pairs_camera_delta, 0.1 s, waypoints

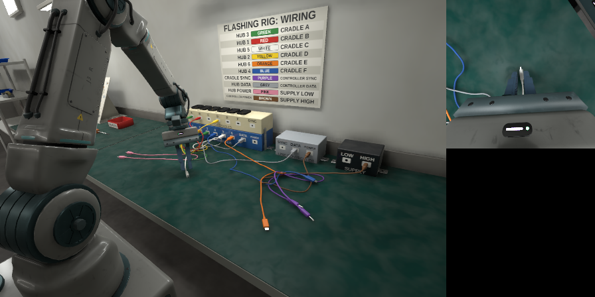R -120 57 761, 18 98 8, -96 19 -22, 13. Base. Camera 382, -9 -91 -40

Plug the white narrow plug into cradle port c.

position x=-5 y=+3 z=+0 rotation rx=-0.3 ry=+0.2 rz=+0.7 | base forward=+0 left=+0 turn_left=+0.0
